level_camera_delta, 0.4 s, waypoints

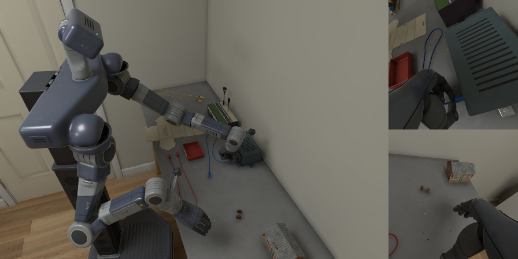R -14 895 540, 2 96 28, 93 8 -36, 96, tips 15 -12 123, 21 106 124, 4 106 125, -13 107 122, -28 104 102. L 182 997 913, 24 95 -20, 46 -29 -84, 0, tips 14 -39 106, 19 -53 108, 6 -45 63, -10 -43 57, -21 -42 51. Base. Camera 1020, -1 65 76, 100 1 0

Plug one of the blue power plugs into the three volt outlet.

R501500500500500501500t500500500i500500500r500500500 L508497504500500498501t506479485i505522483m500500500r500500500l500500500 B500500500
